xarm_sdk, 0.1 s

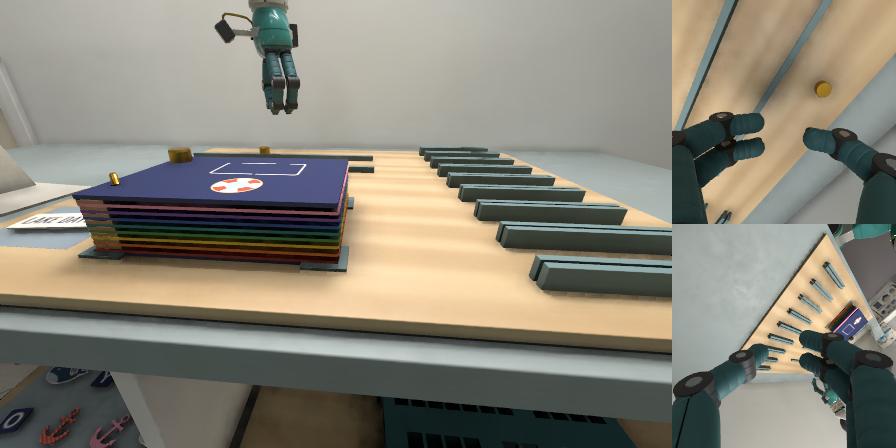R 517 -361 1016, -6 59 -80, -73 52 44, 27, tips 0 -23 145, 12 22 146, -12 21 146. L 669 241 866, 1 -1 -100, 78 62 0, 30, tips 0 24 130, 12 -24 131, -12 -23 131. Base. Head 13 25. Camera 179 21 896, 88 21 -42, 23 -97 0
right.set_servo_cartesian([516.9, -360.7, 1016.1, 151.1, 23.6, -138.2])
right.set_gripper_position(183)
right.move_thumb(0.0, -22.8, 145.3)
right.move_index(11.5, 21.6, 146.4)
right.move_middle(-11.5, 21.4, 146.2)
left.set_servo_cartesian([669.1, 240.7, 865.5, -179.9, 0.7, 128.4])
left.set_gripper_position(205)
left.move_thumb(0.0, 24.1, 129.8)
left.move_index(11.5, -23.5, 130.8)
left.move_middle(-11.5, -23.3, 130.6)
base.move(0.0, 0.0, 0.0)
head.move(13.3, 24.9)

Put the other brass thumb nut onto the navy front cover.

right.set_servo_cartesian([516.8, -360.9, 1016.4, 151.1, 23.6, -138.2])
right.set_gripper_position(181)
right.move_thumb(0.0, -22.9, 145.0)
right.move_index(11.5, 21.7, 146.3)
right.move_middle(-11.5, 21.5, 146.2)
left.set_servo_cartesian([683.2, 259.7, 864.3, -180.1, 0.2, 138.0])
left.set_gripper_position(206)
left.move_thumb(0.0, 24.0, 129.9)
left.move_index(11.5, -23.6, 130.7)
left.move_middle(-11.5, -23.7, 130.7)
base.move(-0.1, 0.1, 0.0)
